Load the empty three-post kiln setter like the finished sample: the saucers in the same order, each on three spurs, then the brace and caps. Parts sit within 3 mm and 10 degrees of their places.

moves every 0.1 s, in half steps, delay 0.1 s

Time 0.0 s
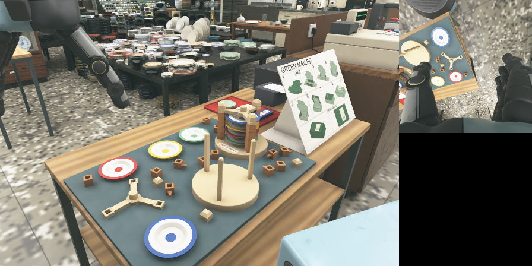C528 R445536346500600500405500469152t500408676i530590678m500590678r470590678e537403315

hold
Ri500503499r500503499
Ri500513494r500513494
Ri500520490r500520490
Ri500528482r500528482
Ri500522485r500522485
Ri500515489r500515489
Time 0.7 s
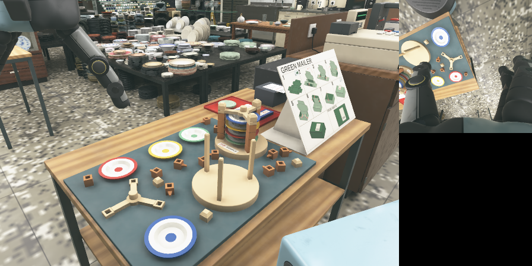C528 R445536346500600500405500469152t500407676i530617663m500590678r470617663e537403315

Ri500508494r500508494
hold
hold
R508500506500498500500t500504500m500497500
R519502515500496500500t500507500m500493500
R539506535500494500500t500510500m500490500
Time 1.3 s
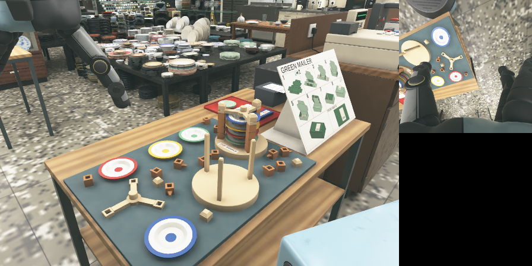C528 R447536347500600500406500467152t500411676i530624658m500587679r470624658e538403315

R562508556500490500500t500511500m500489500
R583510573500486500500t500510499m500489499
R593512583500482500500t500508499m500496499
R597514586500482500500m500497499
R599514586500482498500t500498501m500494501
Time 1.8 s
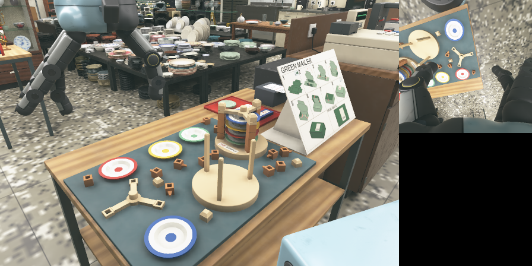C528 R466539364499600500410499456127t500424676i530624658m500574678r470624658e548401319

R599514586500482498500t500508503i500498502m500477502r500498502
R597514586500482498500t500499500i500501499m500499500r500501499
R597514588500482500500t500502499m500503499
R597514588502482500500t500499498m500511498
R595514583502482500500m500506499
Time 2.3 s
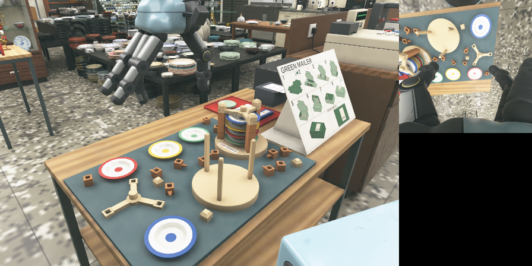C528 R489542384499600499418499443120t500425677i530623658m500568678r470623658e556401324

R585512575502484498500i500502498r500502498
R568508562500488498500
R550506544500492498500
R531504527500494500500
R521504517
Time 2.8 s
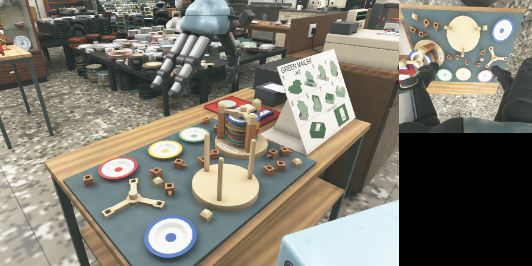C528 R507544399500600499425500434123t500426676i530623659m500572678r470623659e563402330

R512502512502498500500
R508500508
hold
R502500500
hold
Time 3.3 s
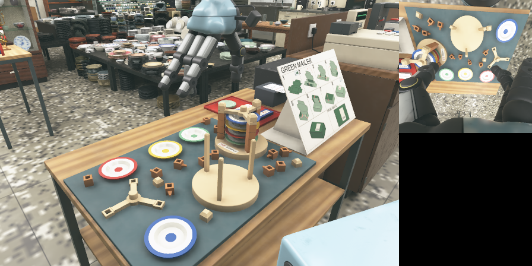C528 R509545402500600500426500433123t500426676i530623659m500572678r470623659e564402331

hold
hold
R512510502500506500500t500503500i500502498m500497500r500502498
R526526505502512500500t500507500m500494500
R550552510504526502500t500510500m500491500
R569572513506536506500t500511500m500489500
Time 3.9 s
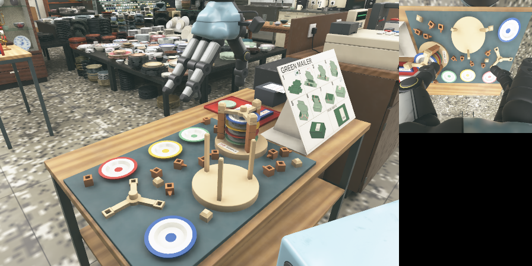C528 R512548402500600501422501437116t500429676i530622659m500568678r470622659e564403332

R587588515506544506500m500488500
R593596517508548506500t500506500m500488500
R593598517508550508500t500505500m500488500
R595598517508550508500t500506500m500488500
R597598516506550510500t500508500m500488500
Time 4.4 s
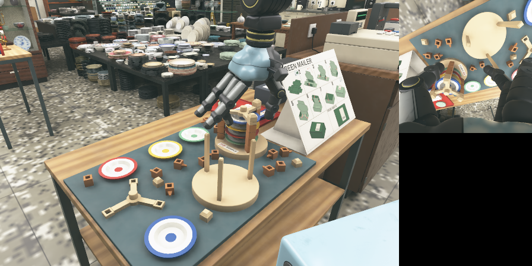C528 R536574407495600508403498477086t500440676i530622660m500550678r470622660e567409343

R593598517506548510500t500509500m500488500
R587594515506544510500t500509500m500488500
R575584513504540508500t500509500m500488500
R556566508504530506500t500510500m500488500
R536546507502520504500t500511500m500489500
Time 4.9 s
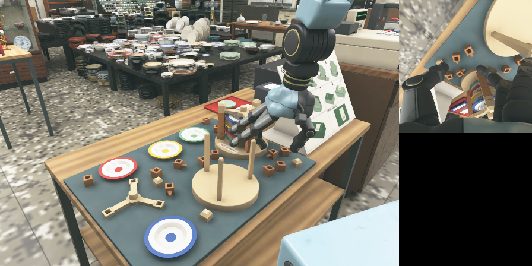C528 R555594410492599514401491511060t500451676i530622660m500534678r470622660e574418357

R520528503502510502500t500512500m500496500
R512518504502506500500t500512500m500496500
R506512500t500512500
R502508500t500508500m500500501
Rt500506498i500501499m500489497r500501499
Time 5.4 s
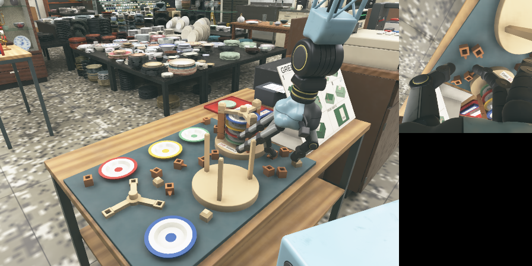C528 R559600411492598516402489518036t500466676i530622660m500526678r470622660e576423363

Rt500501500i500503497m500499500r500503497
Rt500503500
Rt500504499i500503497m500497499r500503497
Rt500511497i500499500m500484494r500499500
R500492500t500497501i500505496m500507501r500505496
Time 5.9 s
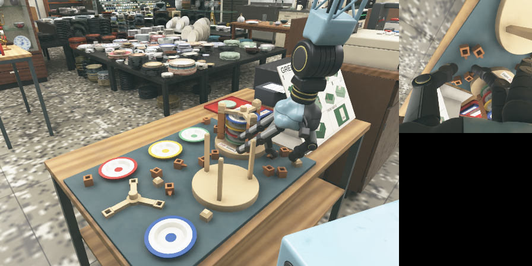C528 R559601411492598516402489518022t500473675i530620661m500518676r470620661e576424364

R500476500t500491501i500503497m500515502r500503497
R500444500i500506494m500520504r500506494
R500410500500502502500i500505496r500505496
R500388498498508502500
R500384496496518504500e508434404
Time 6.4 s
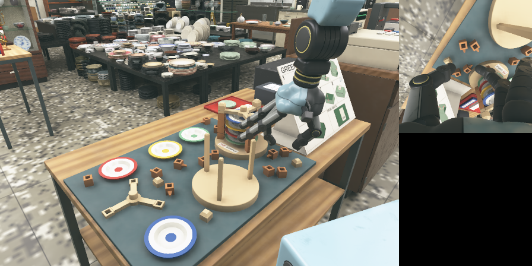C528 R559588411492598516402489519045t500465676i530620661m500533678r470620661e578417356

R498402496492532506500i500504496r500504496
R498428494490548508500
R498454494486558509500i500503497r500503497
R496468494486564511500i500504496r500504496
R496472494486564509500i500503497r500503497
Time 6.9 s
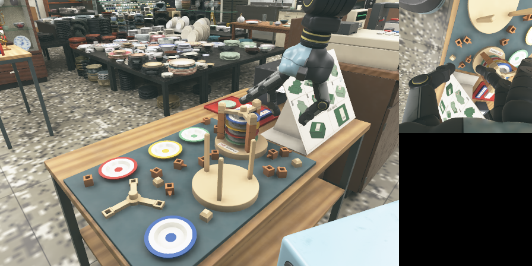C528 R559567409490599512420485558046t500464676i530622660m500534678r470622660e576404336

R500474490486566509500r500504496
R498478490484564509500
R498484492484566507500
R498506494486562505500i500503497
R498538492486560505500
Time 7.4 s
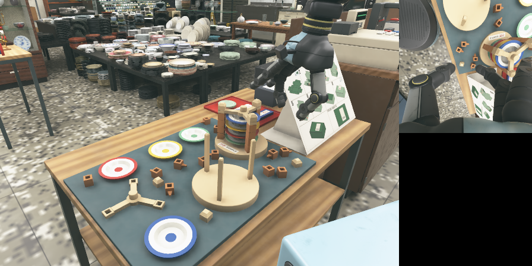C528 R558563407489599506460490591046t500464676i530621661m500534678r470621660e573403333

R498576492488550504500
R500610496490538502500i500503497
R500624498494526500500
R500620498498514500500i500503497
R500594498500506502500i500503497
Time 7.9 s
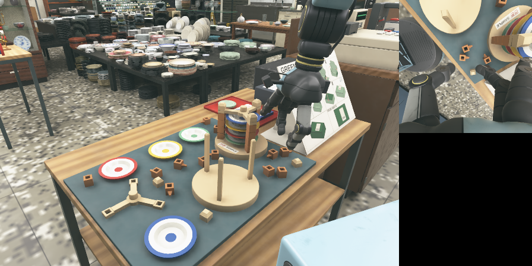C528 R558589406488599501496498600047t500464676i530618662m500534678r470621660e569416354

R500566498i500506494
R500542500502502500500
R500526498
R500516498
R502508500
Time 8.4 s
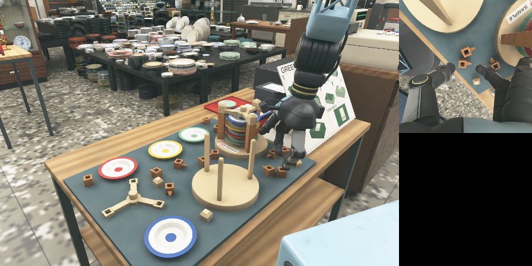C528 R558600406488599502497498600047t500464676i530619662m500534678r470621660e572423363

R500504500
hold
R500500500
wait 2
R500510500
R500520500500498500500
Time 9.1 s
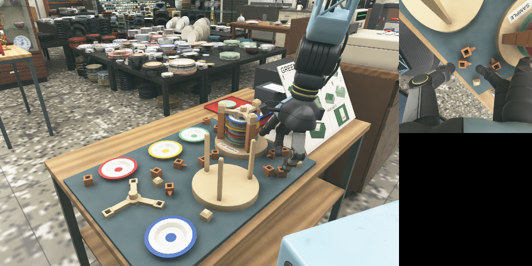C528 R558600406487599502497497600047t500464676i530619662m500534678r470621660e572424364

R502532500
R502536500t500501500m500498499r500503497
R500532500t500505500m500494499
R500526500t500508500m500495500
R500514500t500506500m500496500
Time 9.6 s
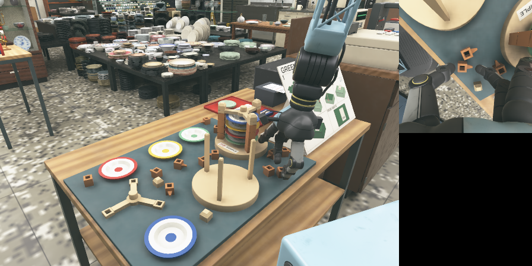C528 R558608406488599502496498600044t500465676i530619662m500532678r470621661e574429369

Rt500504500m500496500
R500500500t500504500m500495500
Rt500501500m500498500
Rt500504499i500504497m500494498r500503498
Rt500506498i500499500m500490497r500498501
Rt500507498i500495504m500489497r500494505
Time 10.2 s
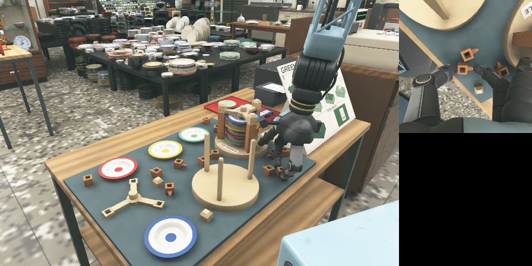C528 R558609406488599502496497600034t500471676i530619662m500528678r470621661e574431370

R500498500t500508498i500492506m500488497r500492506
R500482500i500492506r500492506
R500462500i500492506m500489497r500492506
R498424500500498500500i500492505r500492505
R498394498500494500500i500493505r500492505
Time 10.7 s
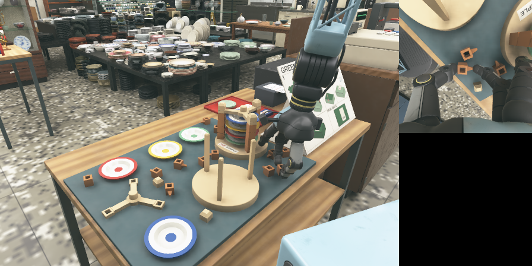C528 R558606406487599502496497600032t500472676i530611668m500527678r470612667e574428368

R492370496500486498500i500496502r500496502
R488364494500476496500i500497502r500495503
R478376493500460496500i500501499r500495503
R474398489500448496500
R468434487500438496500e488470448
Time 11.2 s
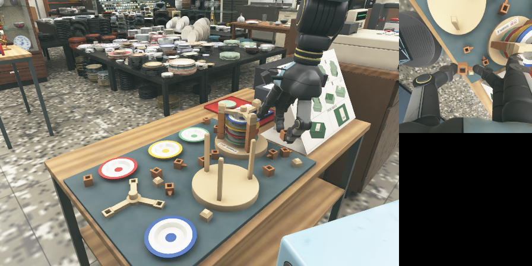C528 R555574404489599501475496597032t500472676i530601674m500527678r470602674e569407340

R464464487500434494500e487486472
R461486485500432496500e490496492
R466492487498432496500e496500498
R465494485498432498500
R463494485498432498500
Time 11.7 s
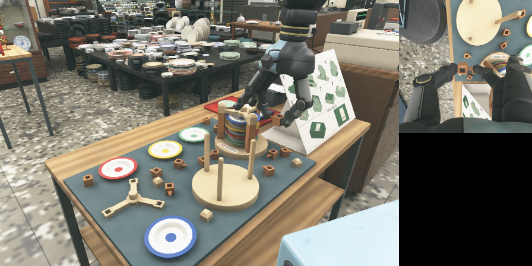C528 R546566401494600496426498568032t500472676i530602674m500527678r470600674e567405336

R463494485498434500500
R465494485496434500500
R465498485496434500500
R466500487496434500500
R468506487496440502500
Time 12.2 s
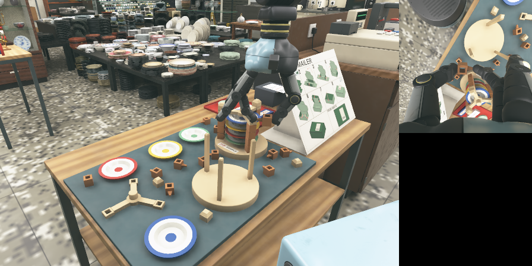C528 R538565397498600492402500521032t500472676i530602674m500527678r470600674e567405337

R472514489494448502500
R480522491496460502500
R486526495498474502500
R494524496
R498520500500496500500
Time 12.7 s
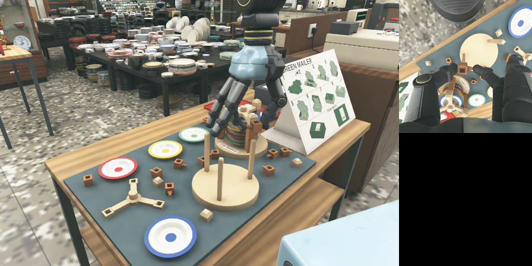C528 R532570395501599488402499479032t500472676i530602674m500527678r470600674e566409343

R500512500
R500506498
hold
R500502500
hold
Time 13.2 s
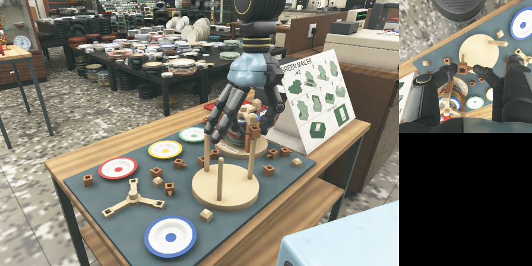C528 R532572395501599488402499478032t500472676i530602674m500527678r470600674e565410345

hold
hold
R502506500498500502500
R502514502
R502524502498500502500
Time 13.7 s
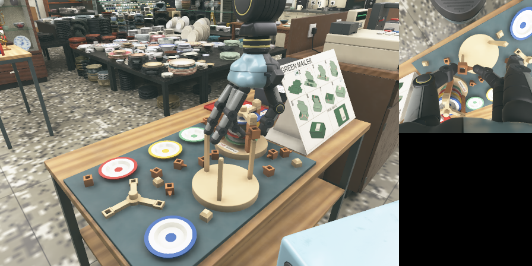C528 R532573395501599487402498478032t500472676i530602674m500527678r470600674e566411346

R500532500
R500548498
R500566500
R500584500
R500594500500500500500t500506499i500504497m500491498
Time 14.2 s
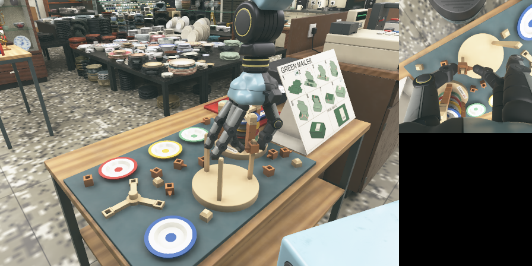C528 R532587395500599487402497478032t500472676i530602674m500527678r470600674e563418356

R500588498t500502499i500502499m500497499
R500572500t500499500i500501500m500501500
R500548500
R500528500t500499500
R500512500t500499500i500500501m500501500
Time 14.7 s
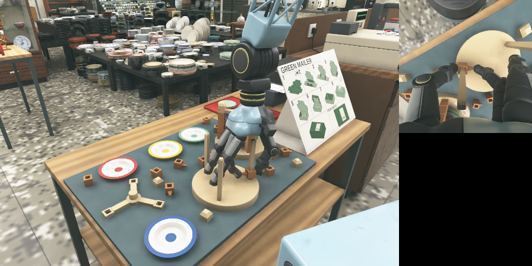C528 R532603395500599487402497478035t500470676i530602674m500529678r470600674e559428366

Rt500496500i500504498m500503500r500504497
Rt500493500i500510493m500505500r500511493
Rt500495500i500514491r500515491
Ri500515489m500502500r500516489
R500492500i500512491r500514490
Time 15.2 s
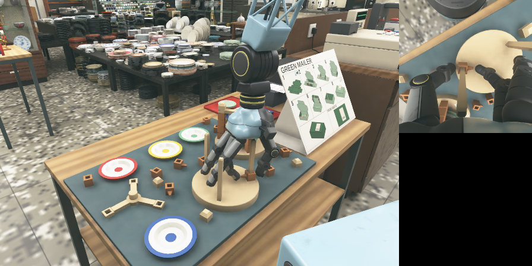C528 R532604395500599487403497478046t500465676i530615665m500534678r470614666e559429367

R500478500i500509492r500510492
R500450500i500506495
R500420500i500503497r500503497e516446447
R502394502500498502500t500503500i500504496m500496500
R508382504504498504500t500505500m500495500r500501499
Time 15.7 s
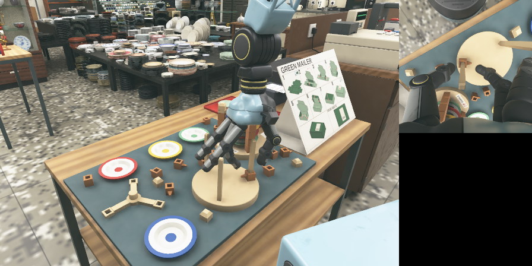C528 R532592395500599487403497478046t500465676i530622660m500533678r470623659e561423361

R522392511510494508500m500495500
R537416519517488513500t500501500m500499500
R549456526523482517500t500503499i500503497m500494498r500502498e562464448
R557496530527480519500t500501500i500504496m500498500r500502498e557482474
R557526530531480519500m500497500e558500502
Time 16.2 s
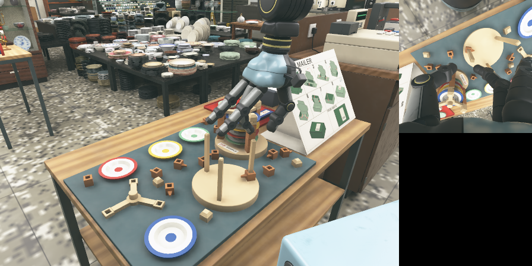C528 R539572399491600500406492467035t500469675i530620661m500527677r470622659e574408342

R551562526529482515500t500504499i500503497m500495499r500501499
R543590522524484511500t500501500i500505495m500501500r500503497
R525602515516490507500i500503497r500504496
R512590508510496506500i500506495m500503501
R504566502
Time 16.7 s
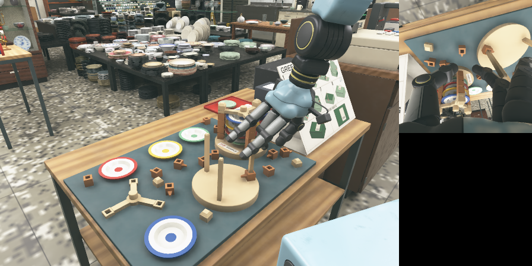C528 R549592405479596518412490453032t500471675i530619662m500527678r470621660e589418357

R502546500r500503497
R500528500
R500518498
R500510500r500503497
R500506500
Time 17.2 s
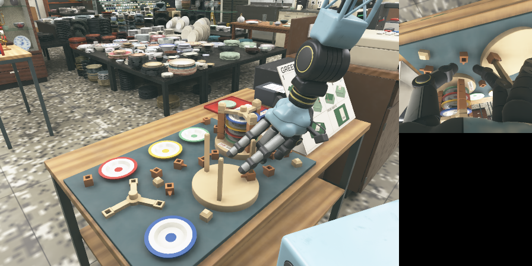C528 R550599405479596519412490453033t500471675i530624657m500527678r470620661e589424363

R500504500500498500500r500503497
Rr500503497
Rr500503497
Rr500503497
Rr500503497
R500504500
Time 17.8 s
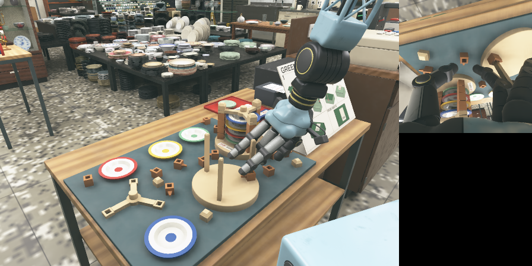C528 R550600406479596519412490453033t500471675i530624657m500527678r470617664e589424364

R500514500500502500500r500505496
R500524500t500502500m500497500r500509492
R500532500t500506500m500493500
R500532500t500509500m500490500
R500530500t500509500m500495500
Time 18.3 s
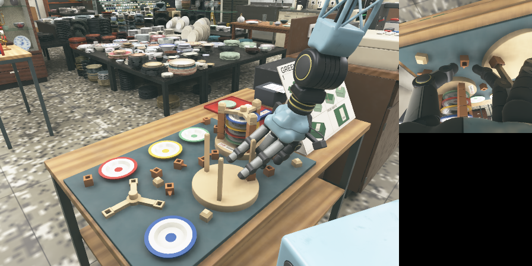C528 R550605406479596519412490453027t500473675i530624657m500523678r470620661e588429369

R500520500t500504501m500495500
Rt500499500m500498499
Rt500504498i500498501m500489496r500503497
Rt500510496i500495504m500481493r500499501
Rt500514495i500492507m500478491r500495504
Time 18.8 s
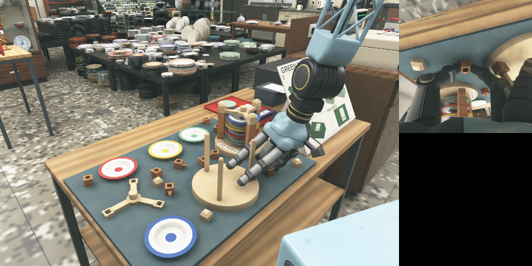C528 R550608406479596519412490453019t500477676i530624658m500519678r470620661e587431371

Rt500514495i500492506r500493505
R500490500t500515494i500492506r500492506
R500474500i500491507r500492505
R498442498500502500500i500496503r500492505
R496408496500504500500
